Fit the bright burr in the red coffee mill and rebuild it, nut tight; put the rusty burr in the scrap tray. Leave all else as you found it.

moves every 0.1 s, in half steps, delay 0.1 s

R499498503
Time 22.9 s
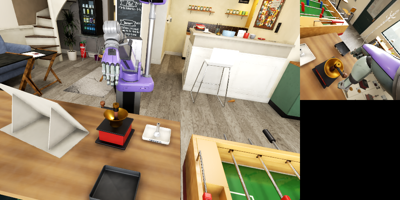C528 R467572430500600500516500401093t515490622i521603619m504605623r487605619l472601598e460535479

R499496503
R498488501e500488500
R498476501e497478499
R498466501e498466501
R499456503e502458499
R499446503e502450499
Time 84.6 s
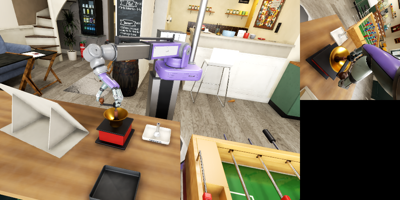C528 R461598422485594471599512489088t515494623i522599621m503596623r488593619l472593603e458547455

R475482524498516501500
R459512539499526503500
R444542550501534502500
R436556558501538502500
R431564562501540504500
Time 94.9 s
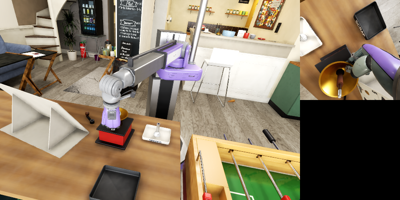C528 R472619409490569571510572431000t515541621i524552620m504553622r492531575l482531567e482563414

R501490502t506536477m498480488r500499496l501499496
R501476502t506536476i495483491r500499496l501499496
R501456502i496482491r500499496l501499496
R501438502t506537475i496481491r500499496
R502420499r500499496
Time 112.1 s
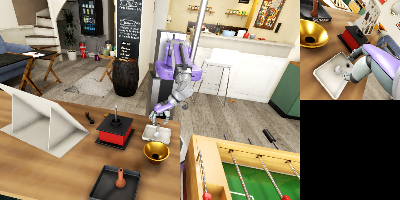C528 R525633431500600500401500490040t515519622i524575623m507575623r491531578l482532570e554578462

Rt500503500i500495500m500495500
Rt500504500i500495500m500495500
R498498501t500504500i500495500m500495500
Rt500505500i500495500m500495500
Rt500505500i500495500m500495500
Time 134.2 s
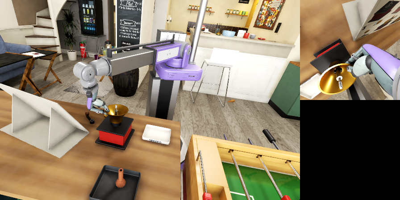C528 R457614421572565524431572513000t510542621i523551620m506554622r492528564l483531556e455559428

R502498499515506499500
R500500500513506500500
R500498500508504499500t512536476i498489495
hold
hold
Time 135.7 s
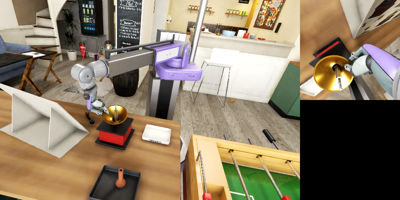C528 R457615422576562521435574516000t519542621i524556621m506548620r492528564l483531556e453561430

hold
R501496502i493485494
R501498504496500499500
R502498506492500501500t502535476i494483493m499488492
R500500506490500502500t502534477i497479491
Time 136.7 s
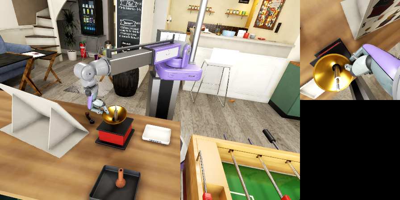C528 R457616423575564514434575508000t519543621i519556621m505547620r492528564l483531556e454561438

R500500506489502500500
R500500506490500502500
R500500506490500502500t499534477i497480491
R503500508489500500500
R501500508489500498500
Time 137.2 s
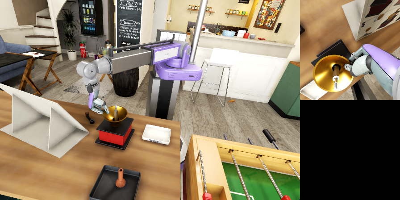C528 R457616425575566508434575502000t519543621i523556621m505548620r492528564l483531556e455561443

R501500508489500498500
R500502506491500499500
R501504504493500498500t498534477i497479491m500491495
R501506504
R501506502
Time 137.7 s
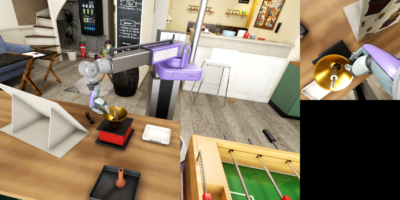C528 R458618426576565503435576496000t519543621i523556621m505548620r492528564l483531556e454563448

R501504502
Rt497534477i496480491
hold
hold
Ri495483493
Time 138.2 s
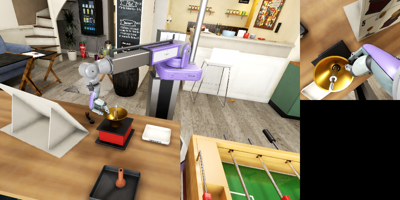C528 R457619426576565503435576496000t519543621i525555621m505549621r492528564l483531556e454564448

Rt497519490i497492497m500495497r500500499
Rt501500500i501500500m500499500r500500499l500500499
R503498501t500499500i501500500m500501500r499500500l500500499
Ri501500500r499500500l500500501
Rt499500499i500501500m500502500r500500501l500500501
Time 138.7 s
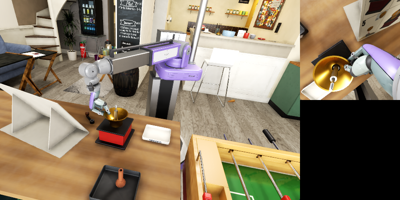C528 R458619426576565503435576496000t520540622i525557622m505549621r491528564l483531556e454564448

Rm500502500r501500500
R496492501t499496499i500504501m500506500l500500501
R489482500t497492500i499507502m500510502r500500503l500499505
R478470499t496488500i499509501m501514502r499503507l500500509
R470458498t497489501i499509501m501514502r499502509l500501510
R471452502501496502500t498489501i499510500m501513501l500501506
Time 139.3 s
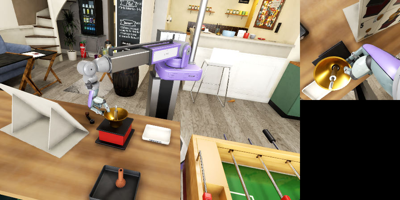C528 R454615425576565503435576496019t516530621i524566623m505563623r492530570l482531562e450559447

R481450505499486504500t499490500i500511499m501512500r500500505l500501504
R486462509502468510500t500489500i500510499m500512500r500501503
R483482517502446516500t500489500i500510499m500512500l500501502
R480502520501432521500t500488500i500510500m500511500r500501501l500501503
R479516523499426522500t500488500i500510500m500511500
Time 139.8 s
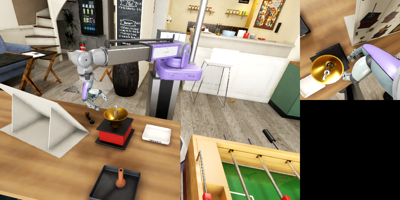C528 R449606428569570519433572482049t515516622i524580623m506580623r491531577l482532568e449552445

R479522525497426522500t500489500i500511499m500511500
R481522528493428522500t500489500i500510498m500511500
R481522530490428521500t500489500i500510498m500511500l500500501
R479524531490426521500t500489500i500510497m500511500
R479524531488428519500t500492500
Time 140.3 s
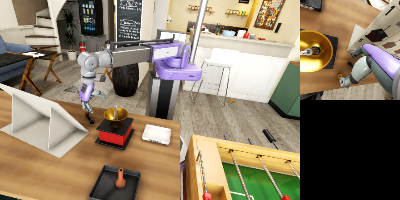C528 R441613436527582551449557435087t515496622i524598621m506600623r492532578l482533570e456556450

R480524533485428518500
R480524533482430515500
R480524533481430513500
R477524536481430511500
R477524536480430509500
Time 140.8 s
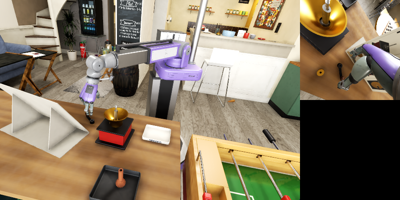C528 R434620443484590542493541409093t515490622i524603619m506605623r492532578l482532570e458562467

R475524537477430508500
R474524539476430504500
R474530539477430502500
R473540537478432499500
R477550530482444498500
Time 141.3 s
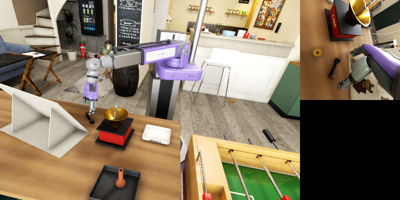C528 R427627451465593506548524415093t515490622i524603619m506605623r492532578l482532570e447571486

R483550519489464498500
R493538509495484498500
R499518503497494499500
hold
hold
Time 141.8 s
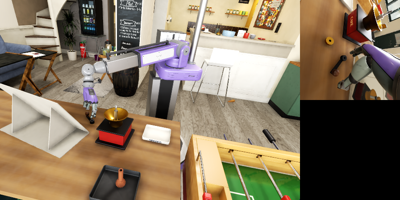C528 R423636454466594491566517427093t515490622i524603619m506605623r492532578l482532570e441579489

hold
Rt500499499i500502499
Rt500492498i499510495m500505497r499502506l500500502
Rt499483494i498518490m499514492r496521527l497509517
Rt500478488i497521485m498521485r494559536l491536532
Rt499481486i498517485m498520484r497583520l487573518
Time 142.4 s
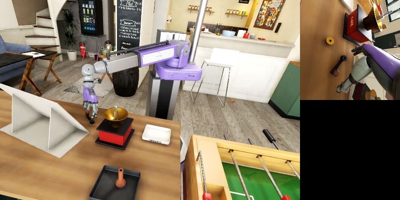C528 R424636454466594491566517427093t515474617i522620610m505619615r488553606l478543589e441579489

Rt499489489i499510489m499512489r498573498l489577493
Rt500495494m499506493r502541489l495555476
Rt501499497r502516491l500521483
Rr501510493l501507492
R503508501t500503501i500496504m500496504r500499502l502496505
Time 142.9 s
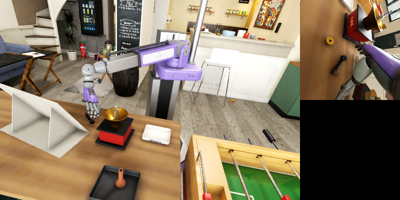C528 R424636454466594491566517427093t515463605i521630599m504632603r488628603l469621580e441579489

R502522499t500506504i500492507m500492508r500493507l503493508
R502532499501502502500t500508507i500489509m500489510r500489510l502491510
R502538499t500509508i500489509m500489509r500489508l501491508
R503538501t500512507i500489508m500489508r500489507l501491508
R502534499t500511506i500489508m500489508r500489507l501490507
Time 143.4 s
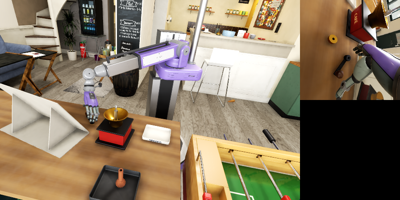C528 R424644454466594492566518427093t515475614i521616611m504617615r488615614l471609593e441586489

R502522499t500510505i500489507m500489507r500489506l500491506
Ri500489506m500489505r500489504l500492505
R502502499t500504501i500490504m500489502r500489501l500493504
Rt500505503i500490504m500489501r500494500
Rt500508502i500492502m500494500r500496500l500496502
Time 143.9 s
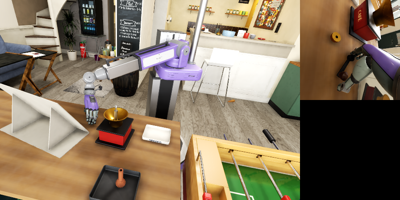C528 R424648454466594492566518427093t515486620i521601620m504601623r488599620l472597600e441589489

Rt500510501i500505498m500495500r500497500
Rt500505500i500505498m500499500
Rt500503501i500496501m500498500r500496500l500498501
Rt500507502i500491503m500494501
Rt500513503i500490503m500492501
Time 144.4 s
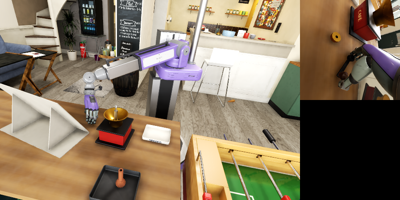C528 R424648454466594492566518427090t515492622i521598621m504597623r488594619l472593603e441589489

Rt500515502i500493502
Rt500517502i499492502m501492500r500498500l500498501
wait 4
R500500500
hold
hold
R500488500
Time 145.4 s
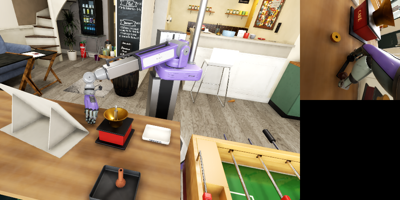C528 R424647454466594492566517427088t515493622i521598621m504596623r488592619l472591604e441589489

R500474500
R502448499
R508424497
R512404491500496500500
R519396487500492500500
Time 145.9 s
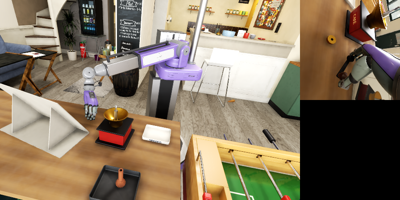C528 R424638454466594492566518427088t515493622i521597621m504596623r488592619l472591604e441581489

R527396480500486500500
R537396472500482500500
R546406462500478500500t499517502
R556416454500474500500
R562426449501468497500
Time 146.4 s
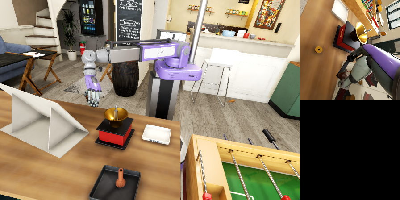C528 R432613447467593487574518436088t515493622i521597621m504596623r488592619l472591604e446559483

R569434443499464498500
R573446437499462498500
R577456436500462500500
R574464439500462500500
R567470446500464500500
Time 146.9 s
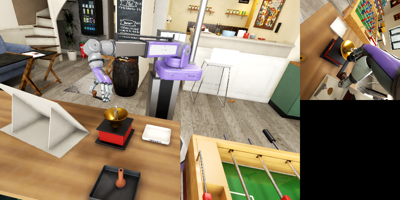C528 R451596431473594477592518465088t514493622i521597621m504596623r488592619l472591604e457544464

R553478457499472498500
R536486470499482498500
R518492485
hold
hold
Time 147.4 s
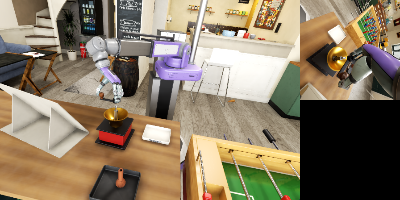C528 R461592422478594473597517482088t514493622i521597621m504596623r488592619l472591604e462542456

R501498502
hold
R503504503501500502500
R505516507503500503500
R503522508
R502518506
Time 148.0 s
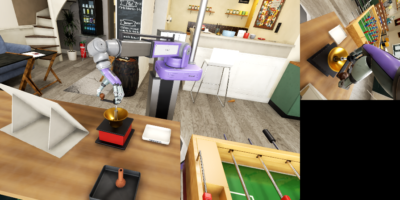C528 R462595423477594474597519482088t514493622i521597621m504596623r488592619l472591604e463544456

R501512504
R503510501
R500508500
Rt500517502i499494501
hold
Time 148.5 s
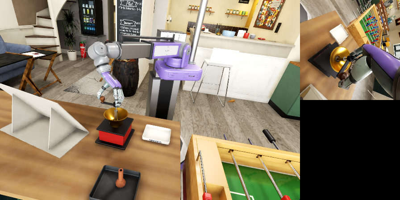C528 R461598423477594474597519482088t514493622i521597621m504596623r488592619l472591604e463546456

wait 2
R501500502
R499506503
R499522503
R501536502
R503530501
R503516501
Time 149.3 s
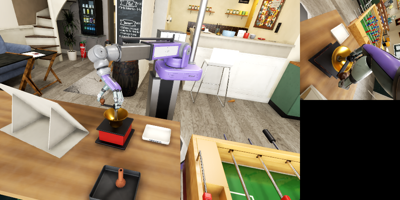C528 R461603423477594474597519482088t514493622i521598621m504596623r488592619l472591604e462550456

R503504501
R503500501
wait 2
Rt500509501i500497500m500496500
Rt500501500i499500500m500501500
Rt500499500i500501500r500501500l500501500
hold
Rt500499500i500501500m500501500r500502500l500502499
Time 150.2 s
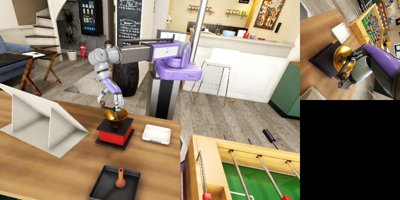C528 R462605423477594474597519482092t515491622i521599621m503597623r488592619l472591603e463552457

R502494499i500501500m500502500r500502500
R502484499t500496497i500505498m500506500r500506500l500504498
R501470502t499492496i500510496m500512498r500512500l500508496
R501452502t500489495i500512494m501514495r500515497l500511494
R501440502t501487495i500513492m501513493r500517493l501514491
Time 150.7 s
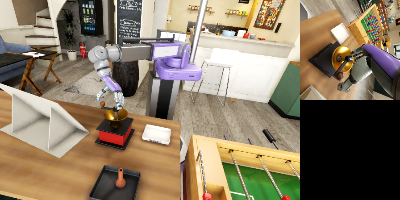C528 R462600423477594474597519482093t514483619i521608617m504608621r488605619l472600599e463548456

R501452502t500489494i500511492m500511492r500516491l500514489
R500474500t500489492i500511491m500511492r500514490l498514488
R500490500t500489491i500510491m500511491r500512491l498509491
Rt501491492i500509491m500511491r500507494l498508491
Rt501495495r500507494l498506493
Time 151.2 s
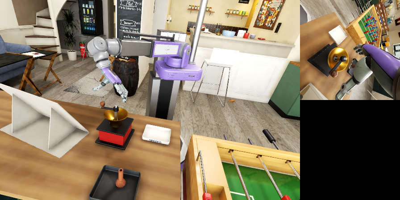C528 R462593423477594474597519482093t515465607i521625603m504626608r488626605l470619584e463542456

Rt500498498i500503497
Rt500500499
Rt500501501i500499501
Rt500505506i501494507m501496503r500493505l500499501
Rt502513512i502487512m501489510r499461514l501486514
Rt501520514i502480515m502481515r501422502l505447523
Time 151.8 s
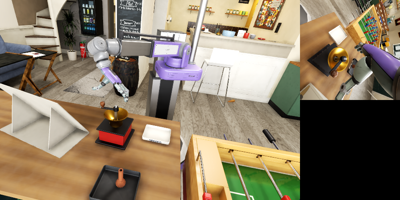C528 R462593423477594474597519482093t515467609i522625605m504628606r488626605l469622580e463542456

Rt500521510i502482511m502480514r503417478l510422504
Ri501488507m501485509r504443464l511431480
Rt501506502r503476472l508461471
Rl503487483
Rt499500499r500498496l502498495
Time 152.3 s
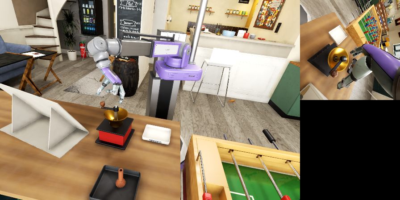C528 R462593423477594474597519482093t516490622i524604619m506605623r491533581l480535577e463542456

R499490504500504500500t498504500i500497501m500497500r500499498l502499496
R497474510502510499500t499508500i500494502m500493500r500499498l502499496
R495470521505522496500t499510500i500491503m500490500
R491478533506538493500t500511500i500490503m500489500
R485492546507554489500t500511500i500490502m500489500
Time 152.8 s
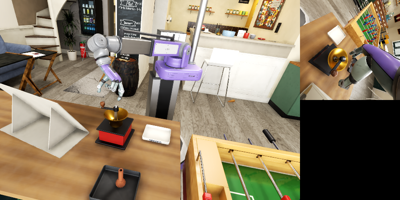C528 R461589426476595479594518472083t515498622i524596621m506597623r491531578l481533571e463538461

R483502551506562487500t500511500i500490501m500489500
R480510556506566487500t500503500i500498500m500499500
R479514559506568487500t500507500i500497501m500497500r500499497l501499498
R478520561503568486500t500497500i500497500m500498500r500500499l501500500
R479528559501566485500t500500499r500501500
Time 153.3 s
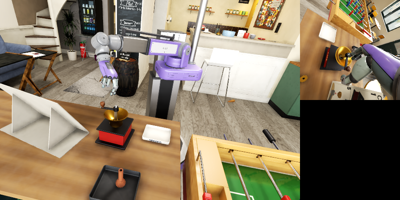C528 R455591440480598497566511426062t515510622i524587623m506587623r491531577l482532570e463542479

R479538559499566485500t500498500i500501500m500499500r500501501
R479552559497566486500t500508499i500498500m500496499r500500499l501500499
R481568558495564487500t500499500i500499500m500499500r500499500l500500501
R481582554496558489500t499500500i500501500
R483594547497548491500t500499500i500501500r500500501
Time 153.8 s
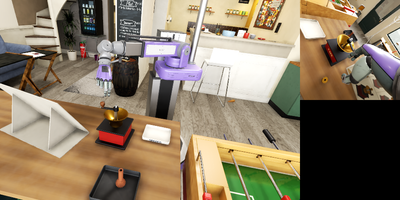C528 R451602454493600502521504402056t515512622i524583623m506583623r491531577l482532570e465552494

R487600535495538493500
R491606527497528497500
R496606518499520498500
R498598511500512500500r500500499
R499584504500506500500
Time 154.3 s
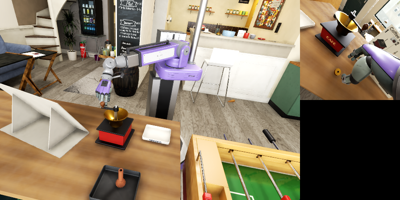C528 R448631463500600500488500401058t515511622i524584623m506584623r492531579l481532571e468578504

R501558502
R501526502
hold
hold
hold
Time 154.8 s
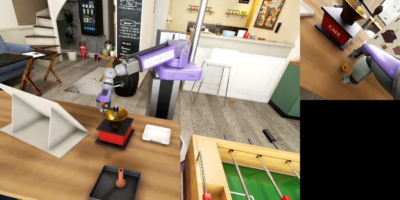C528 R447641463500600500486500401058t515511622i524584623m506584623r492531578l481532571e468584504

R499516498t500501500m500498500
R497532497t500504500i500497500m500494500
R497536499t500507500i500493500m500491500
R498530501t500510500i500490500m500490500
R500518500t500509500i500491500m500489500
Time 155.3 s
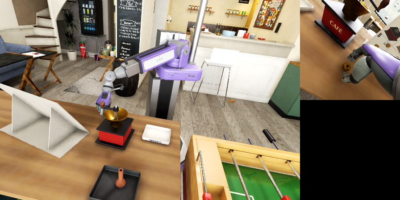C528 R447647463500600500487500401044t515518622i524578623m506575623r492531578l481532571e467590504

Ri500491500m500489500
Rt500504500i500493500m500494500
Rt500504500i500493500m500495500
Rt500507500i500493499
Rt499500500i500497500
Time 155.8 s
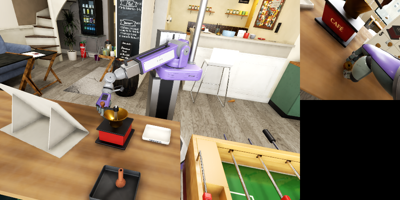C528 R447648463500600500487500401025t515525622i524566623m506565624r492531578l481532571e467590503

Rt500505498i499496499m500495498r500500498l501500499
Rt501512496i499494498m500492496r500499496l502499496
Rt502516495i499492498m500491496r500499496
Rr500499496l502499496
Rt501516495i499493499m500491497r500499496l502500496
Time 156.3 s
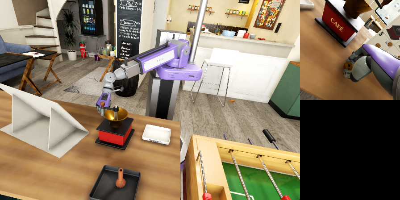C528 R447648463500600500487500401022t516526621i524563622m506563623r492530575l482531567e467591503

Rr500499496l502500496
Rm499491497r500499496l501499496
Rr500499496l501499496
hold
R501494502r500499496l500500498
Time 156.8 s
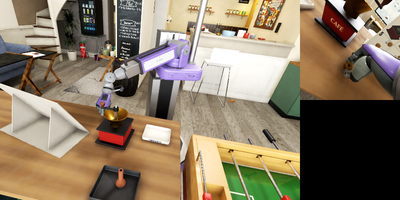C528 R447648463500600500487500401022t516527621i524563623m506563623r492529569l484530560e467591503

R501482502
R502460499r500500496l500501499
R503434497
R505412492498496501500r500500497l501501499
R508398486498494501500
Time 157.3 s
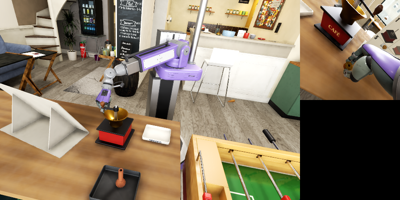C528 R447639462500600500487500401022t516527621i524563623m506563623r492529566l483530558e467584504

R513392476500490500500r500500497
R518394468500484500500
R524400455499478498500
R529406447499474498500
R534414436500470500500
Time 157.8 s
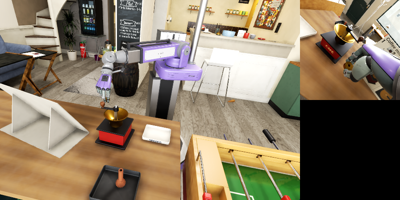C528 R452610453500600500502500400022t516527621i524563623m506563623r492529565l483531557e468559496

R539424426500466500500
R544436418499462498500
R545444413499458498500
R547454413499458498500
R546464415499460498500
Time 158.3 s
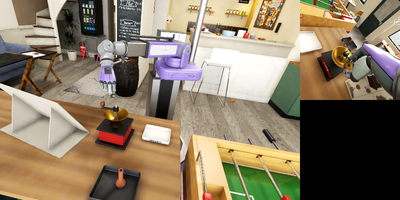C528 R463594433500600501535501406022t516527621i524563623m506563623r492529565l483531557e468546475

R539474426499466498500
R528482447498474501500
R517490470498484501500
R509494488
hold
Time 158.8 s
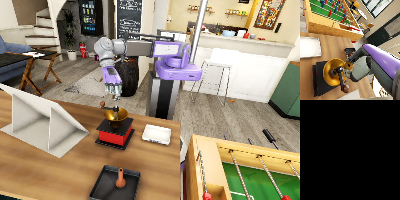C528 R469590421499600500553500415022t516527621i524563623m506563623r492529565l483531557e468543461

hold
hold
R501518502t500515496
R503534501
R503536501
R503526501
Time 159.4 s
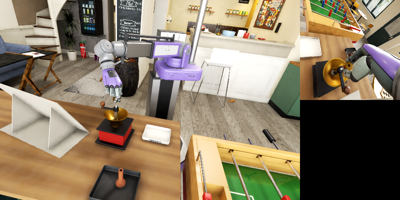C528 R470595421500600500553500415022t515527622i524563623m506563623r492529565l483531557e469547461

R501520502
R501514502
R501506502
hold
hold
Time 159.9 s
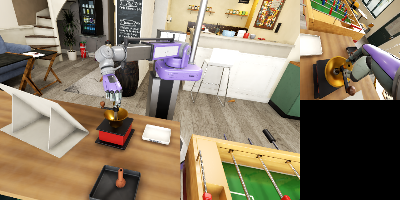C528 R470599421500600500553500415022t515527622i524563623m506563623r492529565l483531557e469550461

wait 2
R501500502500502500500
R501500502500506500500
R501502502500512500500
R501502502500518500500
R501502502500526500500
R499500503500538500500
